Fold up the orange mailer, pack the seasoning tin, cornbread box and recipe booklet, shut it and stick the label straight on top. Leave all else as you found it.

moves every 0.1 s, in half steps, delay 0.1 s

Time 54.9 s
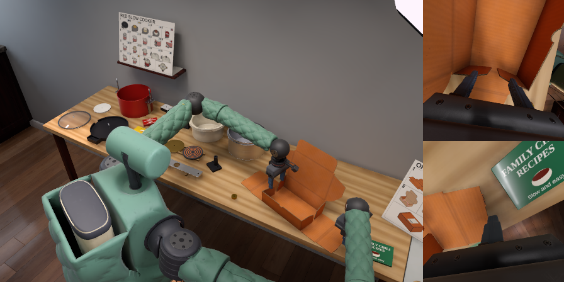C538 R632814477500600500564500423000e587755359 L569799553502600501423502436067e469731630

R490518508
R488506512
R490496510
R490490510
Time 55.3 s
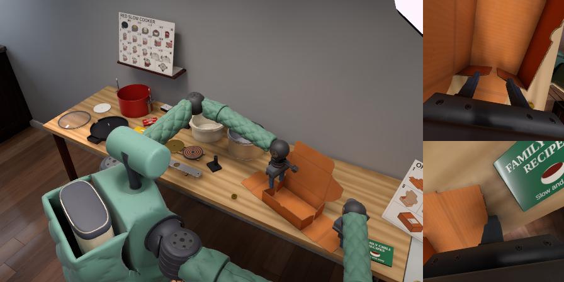C538 R631818478500600500564500423000e587756360 L569800553502600501423503436058e469732630

R490480510e506494512
R488470512e506488510
R486462516
R484460516
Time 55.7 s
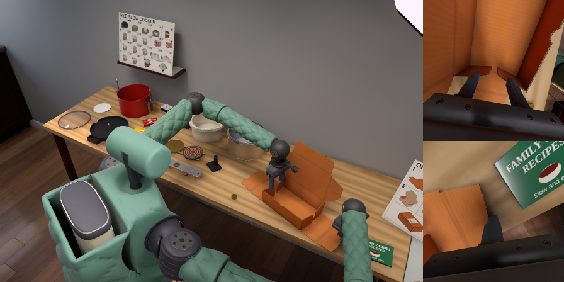C538 R630815478501600499564499423000e587754360 L570800553502600502423503436058e469731630

R484458518
R482462520
R478466526514500510500
R474474528540500534500
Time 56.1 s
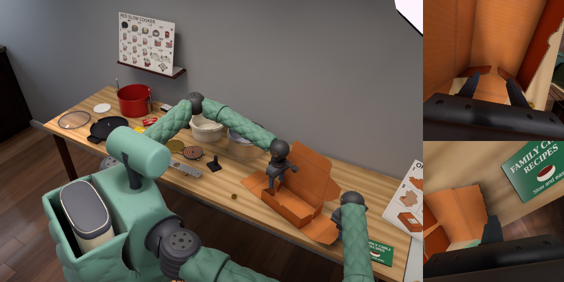C538 R628807481500600499564499423000e588753362 L569800554502600501424502436058e469732630

R474488528560500550500
R470506534564500552500
R468518536554500544500e486536482
R474524530536500530500
